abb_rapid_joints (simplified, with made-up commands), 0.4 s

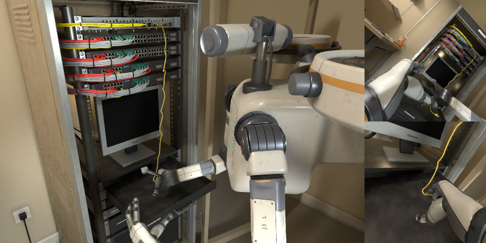R joints -4 9 -23 92 134 90 -56, 380 -262 50, 37 -21 -90, -5 -98 20, 40, tips 15 9 124, 15 84 125, 6 44 74, -10 41 66, -22 39 59. L joints -6 35 -26 81 -16 61 119, 336 75 216, -12 -99 10, -93 7 -37, 96, tips 15 12 123, 21 -106 124, 4 -106 125, -13 -107 122, -28 -104 102. Torso joints 599. Camera 209 699 765, 5 -93 -38, -100 -6 0
T_ROB_R: MoveAbsJ [-3.7,8.8,-23.0,92.2,133.8,90.3,-56.1], v10, fine, tool0;
T_ROB_R: g_MoveTo 40.2;
T_ROB_R: Set_thumb [15.3,8.9,124.3];
T_ROB_R: Set_index [15.0,84.3,125.3];
T_ROB_R: Set_middle [6.4,43.9,74.3];
T_ROB_R: Set_ring [-10.0,40.5,65.8];
T_ROB_R: Set_little [-21.6,39.5,59.5];
T_ROB_L: MoveAbsJ [-6.2,35.0,-26.5,81.4,-16.1,61.4,118.8], v10, fine, tool0;
T_ROB_L: g_MoveTo 96.0;
T_ROB_L: Set_thumb [15.0,12.0,123.1];
T_ROB_L: Set_index [21.1,-105.6,124.2];
T_ROB_L: Set_middle [4.0,-106.2,125.3];
T_ROB_L: Set_ring [-12.6,-106.9,121.5];
T_ROB_L: Set_little [-28.1,-104.4,102.2];
Set_torso [598.5];

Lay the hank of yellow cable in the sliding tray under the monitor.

T_ROB_R: MoveAbsJ [-8.2,8.8,-22.1,104.3,133.3,97.3,-60.8], v150, fine, tool0;
T_ROB_R: g_MoveTo 40.3;
T_ROB_R: Set_thumb [15.3,8.6,124.1];
T_ROB_R: Set_middle [6.4,44.0,74.4];
T_ROB_R: Set_little [-21.1,39.5,58.9];
